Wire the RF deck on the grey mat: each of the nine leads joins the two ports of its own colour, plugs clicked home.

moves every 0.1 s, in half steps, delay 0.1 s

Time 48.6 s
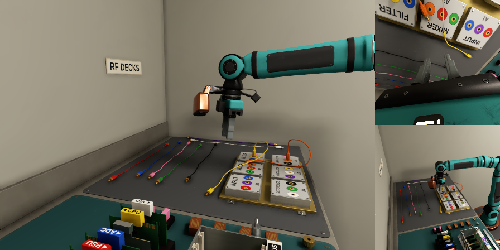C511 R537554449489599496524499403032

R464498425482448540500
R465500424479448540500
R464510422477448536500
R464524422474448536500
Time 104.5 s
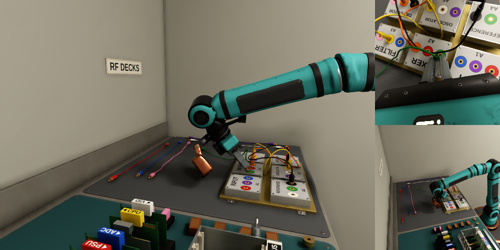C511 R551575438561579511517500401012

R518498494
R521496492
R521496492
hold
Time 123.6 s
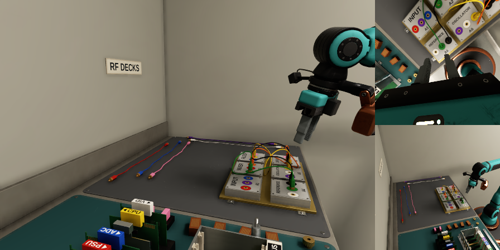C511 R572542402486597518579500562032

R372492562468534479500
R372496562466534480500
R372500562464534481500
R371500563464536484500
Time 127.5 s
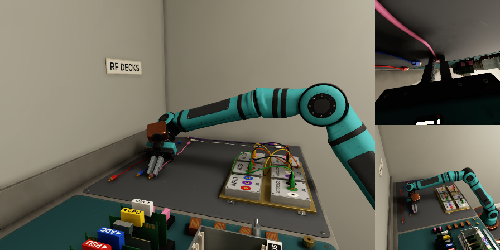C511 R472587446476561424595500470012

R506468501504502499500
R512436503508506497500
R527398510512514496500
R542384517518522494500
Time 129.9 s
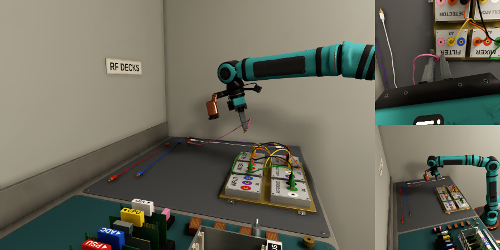C511 R565555489529596495484500401012

hold
hold
hold
hold
R512502486498502484500
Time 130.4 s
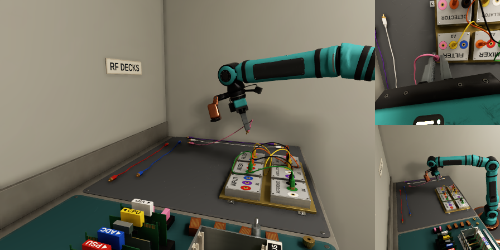C511 R566556490531595495484500401012

R522506476495502466500
R528518467493502453500
R528530467494500450500
R521554475494500465500
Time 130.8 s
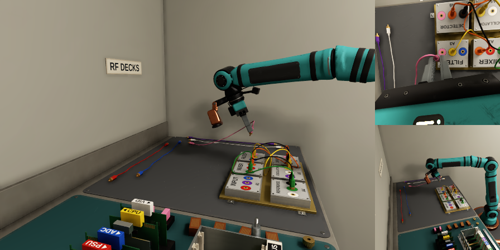C511 R569558487546588492483500402012

R512572486
R506570495
R502554499
R500536497
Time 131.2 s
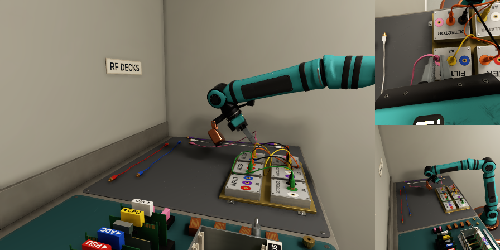C511 R572570484560580490483500401012

R500526497
R503520498
R503520498
R505522496
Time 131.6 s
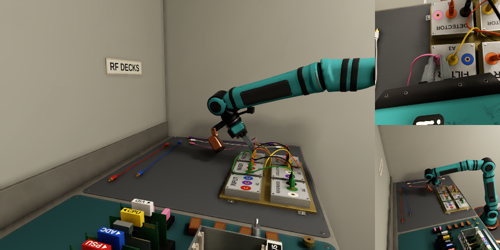C511 R572576484559580490483501401012

R505524496
R505524496
hold
hold
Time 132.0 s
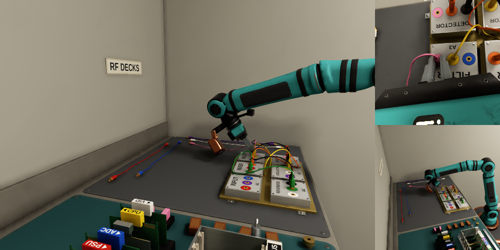C511 R572578484560579490483501401012

R503506498
R502496496
hold
R500494497
hold
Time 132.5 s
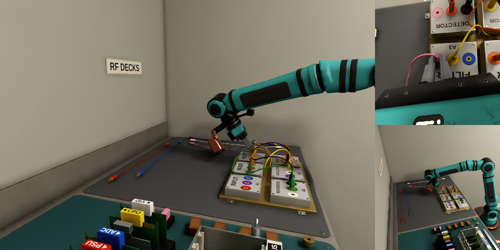C511 R572578484560580490483500401012

hold
R500494497500500500510
R500494497502500499509
hold
hold
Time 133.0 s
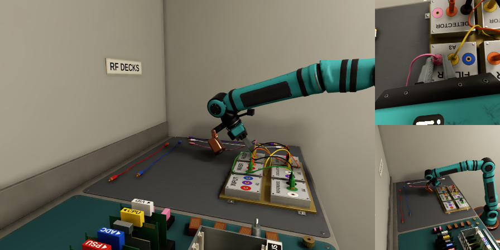C511 R572577484560580490483501401021

hold
hold
R484476502
R464456504500500503500
R435448509501500509500
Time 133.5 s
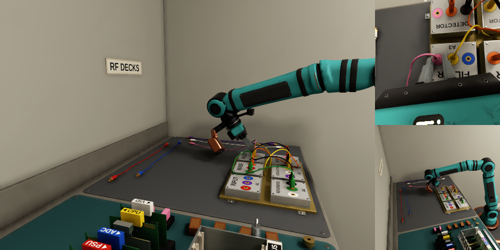C511 R571576484560580490483501401021

R424448510503500518500
R435426509506500535500
R457404512509502550511
R458414540511508556500
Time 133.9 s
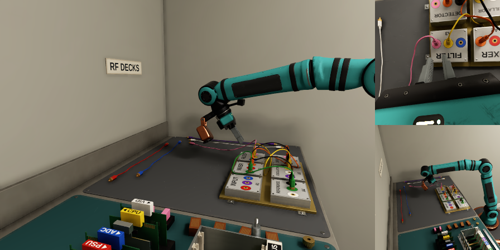C511 R558567486551586492483501401021

R440450578511516553500
R421484603512522551500
R421492606514524554500
R428492599518524556500
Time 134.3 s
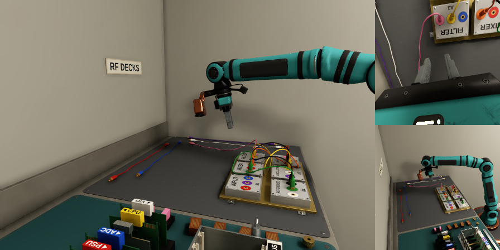C511 R546555501514599496472501404032

R435492591521526556500
R437496587524526557500
R439498586525526556500
R439498586529524553500
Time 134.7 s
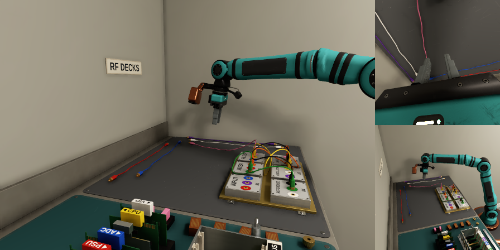C511 R534555516484598508459500409032

R439500586530524552500
R439512586533526553500
R439526586535526552500
R443554578533522545500
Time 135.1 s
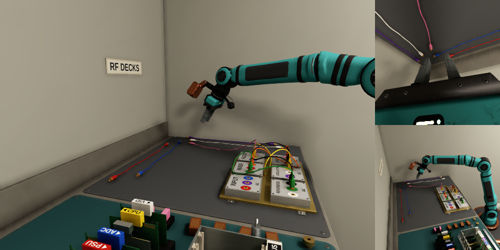C511 R523555533456585529445500417032

R450578568530518538500
R465584550521514526500
R479570532514510517500
R492538513509506509500
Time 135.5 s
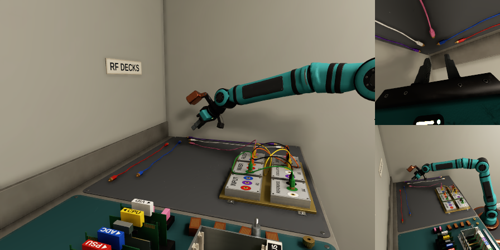C511 R513568546442565549435500424032

hold
R500502497
hold
hold
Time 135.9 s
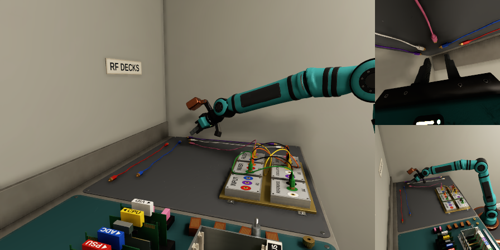C511 R512573548441561553433500426032

hold
hold
R492544506
R484584512500502500500
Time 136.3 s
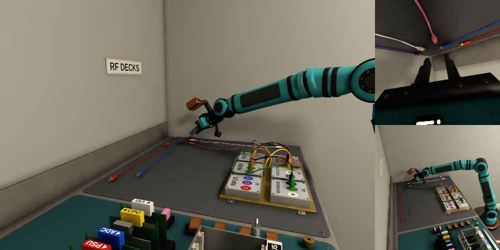C511 R512574548441561553433500426032

R484584512
R492542503500502500468
hold
R503498498
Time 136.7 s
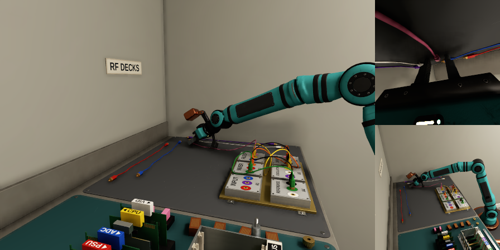C511 R509587550442561554432500427022

hold
R502498499
hold
hold
R505466494499504498500
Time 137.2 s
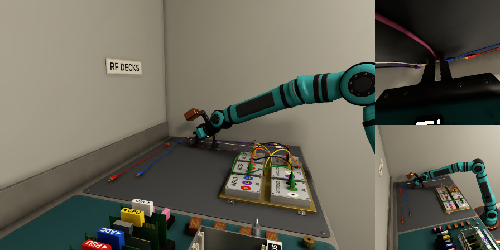C511 R509587550442561554432500427012

R512432489498510497500
R525392480493520493500
R538376470490528490500
R549366462486538488500
